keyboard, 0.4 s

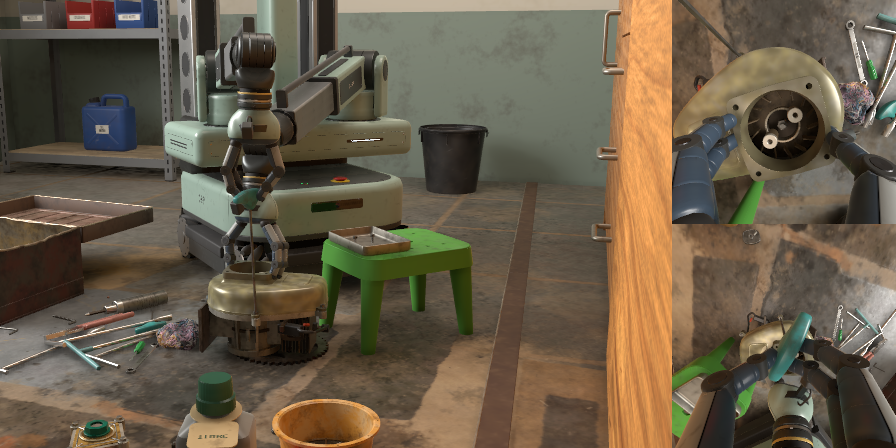R -147 251 1432, -4 100 -1, -100 -4 1, 12, tips 0 -14 145, 12 21 147, -12 9 145. L -162 417 1540, -7 98 -19, -88 3 47, 88, tips 0 51 146, 12 -55 147, -12 -53 146. Camera 585, 0 21 98, 100 0 0

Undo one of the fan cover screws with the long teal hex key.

R> a1 f1 q2 x12 index 0 0 -1 middle 0 2 1 L> x15
